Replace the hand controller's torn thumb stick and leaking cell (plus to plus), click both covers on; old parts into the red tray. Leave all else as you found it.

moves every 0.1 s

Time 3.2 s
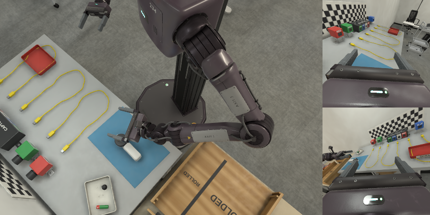C568 R421749448465515408414534538110e441664526 L454761340411529534535497594110e578696311

L498502509497508499500e489498490
L499504509497509498500e488497489
L500504507497510497500e486495488
L501505505496510497500e486494488
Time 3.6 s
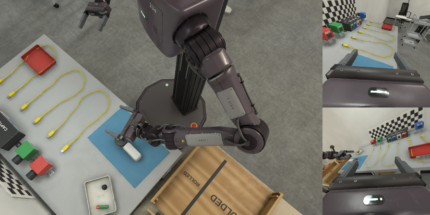C568 R421749448465515408414534538110e441664526 L453763343417534545548500588110e573694306

L503506503496510496500e487492488
L505506499495510495500e487491488
L507506495494509495500e488488488
L509507492494509495500e488487488
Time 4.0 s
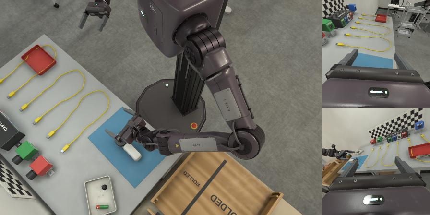C568 R421749448465515408414534538110e441664526 L455766342427543553560503580110e567690301

L511507488494508494500e490485489
L512507484494507494500e492485491
L513506481494506494500e494484492
L515505478493505493500e495484493
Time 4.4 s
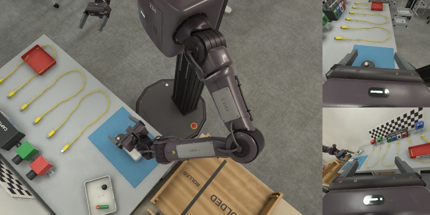C568 R421749448465515408414534538110e441664526 L460769334437555555568504573110e563683297

L516503476493504493500e498485495
L516502475494503493500e499485496
L517502474495502494500e500486497
L516500474495502494500e501487498
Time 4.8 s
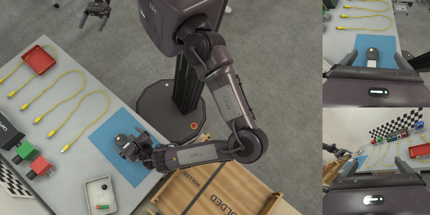C568 R421749448465515408414534538110e441664526 L466770324445565552571504570110e563676295

L516499476496501494500e502488499
L516498477497500495500e503490500
L516499479497499495500e503492500
L514498482497499495500e503493500
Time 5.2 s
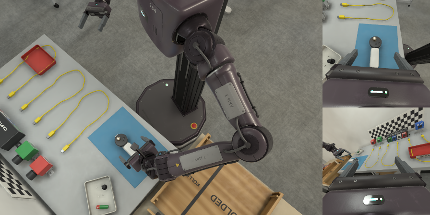C568 R421749448465515408414534538110e441664526 L473770313451573548572502570110e565671295

L512497484498499496500e503493500
L511497487498499497500
L510498489499499498500
L508499492499499498500
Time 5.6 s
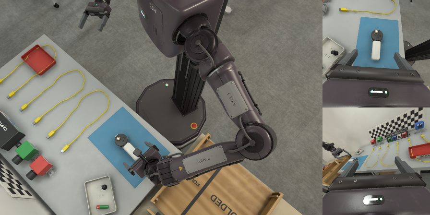C568 R421749448465515408414534538110e441664526 L477769307454576546570500571110e567668295

L506499494
L503498497
L502499499
L501499500
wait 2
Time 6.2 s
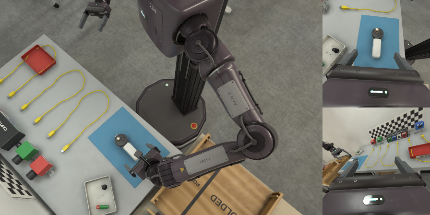C568 R421749448465515408414533538110e441664526 L478769305454576545570500571110e567668296

hold
hold
L501499501
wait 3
R501500500
R501502498
R501505495
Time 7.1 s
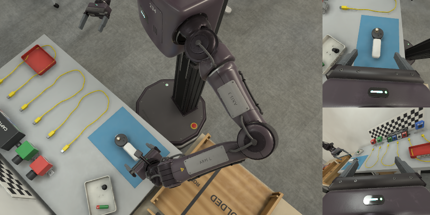C568 R421750447465515408414534538110e441665526 L478769305454576545570500571110e567668296

R501508492499499499500
R501511488499498498500
R502514483499498498500
R503517477499497498500
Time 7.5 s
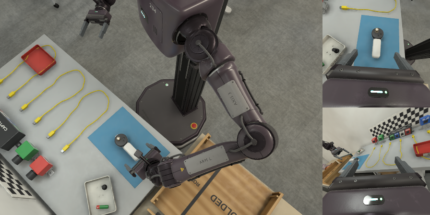C568 R421755440468515406414537535110e442671526 L478769305454576545570500571110e567668296

R504519471499496497500e499525495
R505519465499495497500e497527492
R506519458499493497500e496529489
R509519452499491497500e493531485
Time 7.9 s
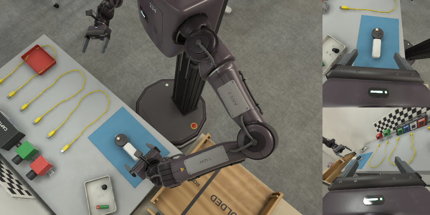C568 R423763425476514404413541528110e441683523 L478768305454576545570500571110e567668296

R511516446499490498500e490532480
R513513441499488499500e487530475
R515509438499485500500e483527470
R517505436500483501500e480524465
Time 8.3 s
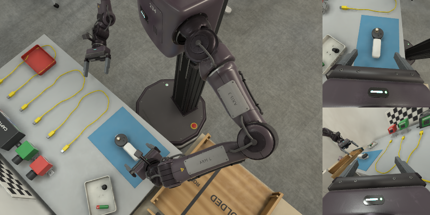C568 R428770395498511401410542507110e435697512 L478769305454576545570500571110e567668296

R520502436501482503500e478519461
R522499438502481505500e477514457 L501499501
R523496441503480507500e476508454
R524494446504479509500e475502452
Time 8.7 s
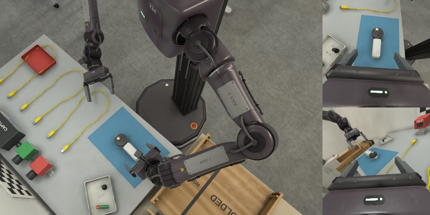C568 R438769367526516405408534480110e425704493 L479769305454576545570500571110e568668296

R523493452505479510500e476496450
R520493458505480512500e478490450
R517494465506481513500
R515495471506482514500
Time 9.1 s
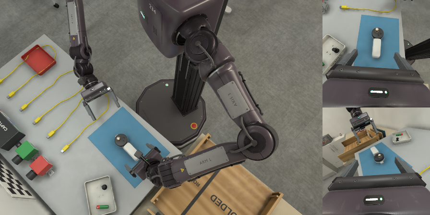C568 R446767349549531419413521455110e415700471 L479769305454576545570500571110e568668296

R511494477506483515500
R506495482507485515500
R502496486506487514500
R501496489506489513500
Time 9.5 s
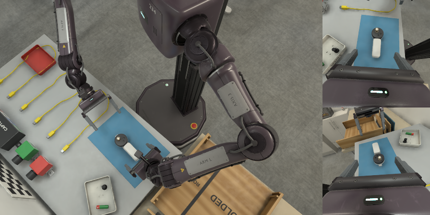C568 R448765341557547433421509439110e410691454 L479769305454576545570500571110e568667296

R499496492505491512500
R497496495504492511500
R496497497504494509500
R497497498503496506500
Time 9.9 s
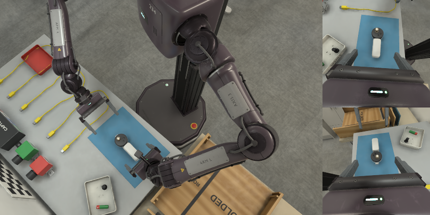C568 R446764337555562445429501430110e409682444 L479769305454576545570500571110e568667296

R499497499501497504500
hold
hold
R500500502
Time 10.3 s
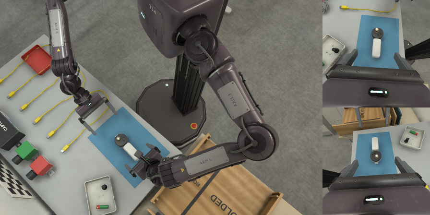C568 R446764337555564446430500429110e409680442 L479769305454576545570500571110e568667296

hold
R500499502
R500499503
hold
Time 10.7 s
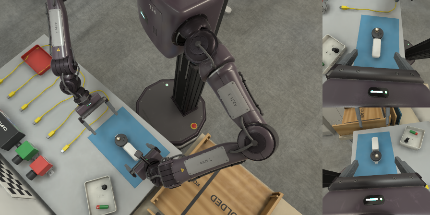C568 R446764337555564446430500429110e408680443 L479769305454576545570500571110e568667296

R501499502
hold
hold
R502504500500500500470 L499504503500500499460
R505511497 L496510505500500499460
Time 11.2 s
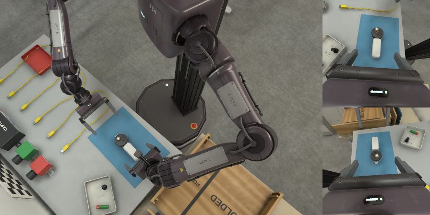C568 R446765337555564446430500429110e409681442 L478770306455577545570500571110e567668296

R508521494 L494517507500500500460
R511529491 L493520509
R512532491 L495518508500499500460
R511530491 L496512505499499500473
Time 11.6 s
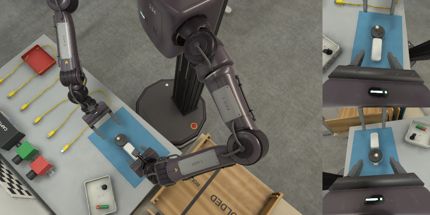C568 R451778332555564446430500428080e413688436 L475778308454577545570499572062e562672294

R508523495 L499506503499500500500
R506514498
R503506500
R501502501
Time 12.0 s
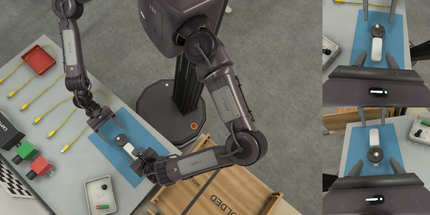C568 R453784331555564446430500429080e417693432 L475779309454577545570500571056e561673294

hold
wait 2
L500499502
R500498501
L499498503
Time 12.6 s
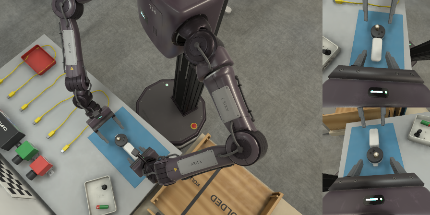C568 R453784331555564446430500429080e417693432 L475779309454577545570500571056e561673294

hold
L500499501
hold
hold
R502499501 L499502504
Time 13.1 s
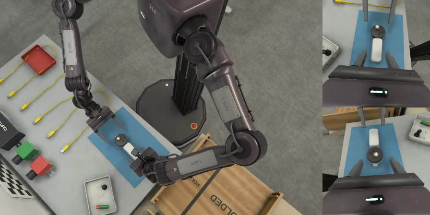C568 R453784331555564446430500429080e417693432 L475779309454577545570500571056e561673294

R504500500 L497506506e491503497
R506503499501501500500 L494511508
R508505497 L492513510
R511507494 L493514511
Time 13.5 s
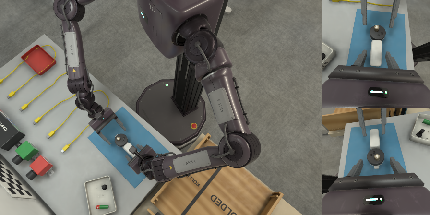C568 R456786329554565446429501429080e418694430 L472785313455577545570500571056e557675293

R512510493 L493512508
R511510493 L495508506
R509509493 L498504504500501500460
R507506496 L500500502500500500460
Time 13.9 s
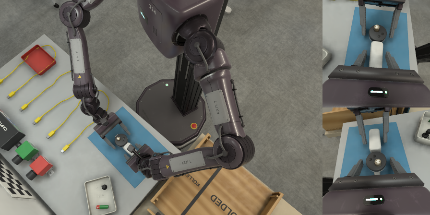C568 R459790325554565446429501429080e423698425 L470788314455577545571500571056e554678292

R504503498 L500499502500500500460
L500499502500500500460
L500499501500500500460
R500499502500500501460
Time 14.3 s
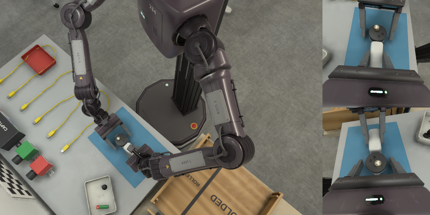C568 R460791325554565446429501429080e424699424 L470788314455577546570499571035e554678292

R501499501500500501460
R501499501499500500460
hold
R500499502500500500460
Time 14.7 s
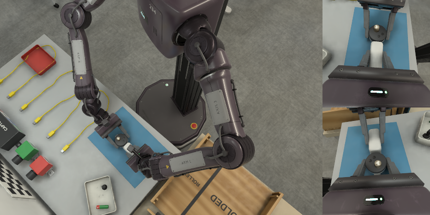C568 R460791324554565446429500429057e424699424 L470788314455577546571499571035e554678292

R500499502500500500460
R500499502500500500490
R501499502500500500490
R501499502500500500490
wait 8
R501500501 L501498501
R501502501
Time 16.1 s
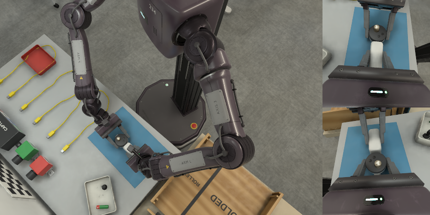C568 R461791324554564446429500429057e424699424 L470788314455577545570499571035e554678292

L500496501
R501504502 L500493501
L499490501500500501500
L499486502
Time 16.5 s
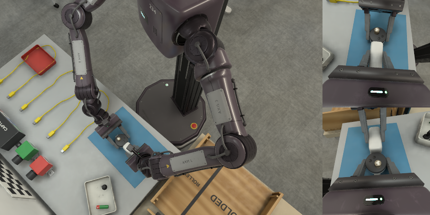C568 R461791324554564446429500429057e425699424 L470785314454577545570500571035e555677293

R500504502 L502488501
L500487501
R500503502 L500488501
R499502503 L500491501
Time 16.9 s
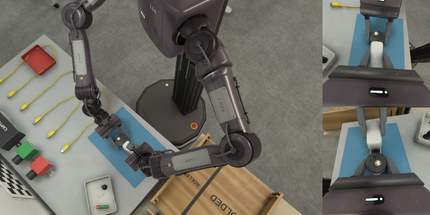C568 R461791324554564446429500429057e425699424 L470780314454577545570500571035e558675293

R499500503 L500495501
R499499503
hold
hold
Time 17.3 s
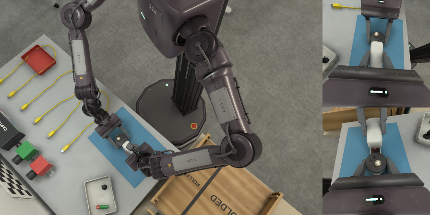C568 R461791324554564446429500429057e424699425 L470780314454577545570500571035e558674293

hold
L501499501
L502499502
L506499505
L512499510
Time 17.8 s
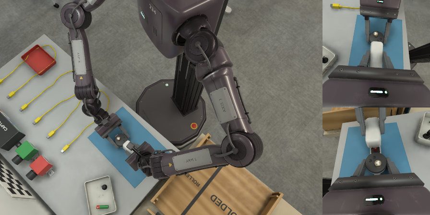C568 R461791324554564446429500429057e424699425 L471779315455577545570500571035e559674293

L521501517
L527504522500501500500
L526511521
L520517516
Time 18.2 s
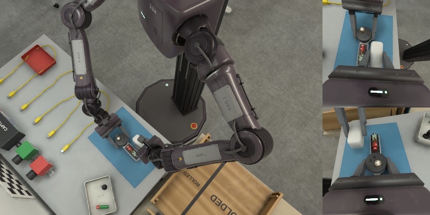C568 R461791324554564446429500429057e424699425 L482782323455577546571500571035e564672295

L512521510
L505521505
L502515503
L501508502499500500518
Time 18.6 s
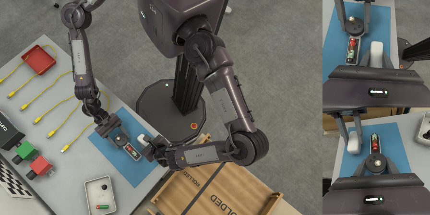C568 R461791324554564446429500429057e424699424 L485790325455577546571500570035e562675294

L501503501
hold
hold
hold
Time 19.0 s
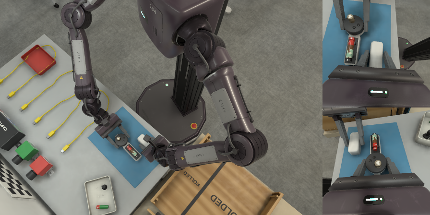C568 R461791324554564446429500429057e424699424 L485792325455577545571500570051e562676294

hold
hold
hold
R500499502501500501517 L503495499
L505491497
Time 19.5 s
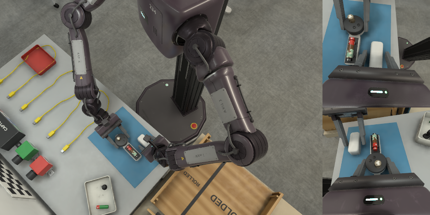C568 R461791324554564446429500429057e424699424 L485791324455577545571500570053e562675295

L508485493500500501500
L509480491501500501500
L501479488502500502500
R501499501500500500500 L489481488503500504500
